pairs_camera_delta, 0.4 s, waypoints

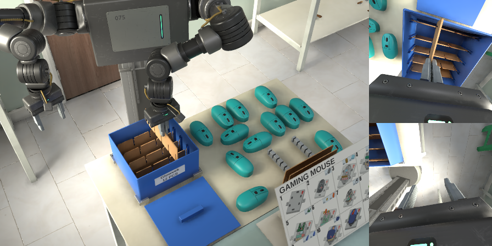R -433 -8 1350, 2 68 73, -74 50 -45, 68. L -71 30 1426, 2 67 74, -85 40 -34, 3. Base. Camera 2078, -2 -68 -73

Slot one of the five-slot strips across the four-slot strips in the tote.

R: position x=+0 y=+0 z=+0 | L: position x=+1 y=+38 z=+41 rotation rx=-0.3 ry=+0.3 rz=+0.6 grip=+3 | base forward=+0 left=+0 turn_left=+0.0
